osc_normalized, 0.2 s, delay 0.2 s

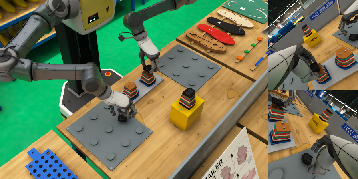R 614 -321 853, 0 0 -100, 81 59 0, 55, tips 13 15 134, 26 87 136, 7 86 135, -11 43 71. L 541 -70 906, 0 0 -100, -100 -1 0, 33, tips 15 -27 134, 26 -75 135, 7 -76 135, -11 -47 60. Base. Camera 1171 -839 1837, -46 49 -74, 73 68 0

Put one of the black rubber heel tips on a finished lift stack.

[0.000, 0.000, 0.000, 0.000, 0.000, 0.000, -0.08, 0.000, 0.000, 0.000, 0.000, 0.000, 0.000, 0.000, 0.000, 0.000, 0.000, 0.000, 0.000, 0.002, -0.001, -0.022, 0.000, 0.000, 0.000, 0.65, 0.000, 0.000, 0.000, 0.000, 0.000, 0.000, 0.000, 0.000, 0.000, 0.000, 0.000, 0.000, 0.000, 0.000, 0.000]
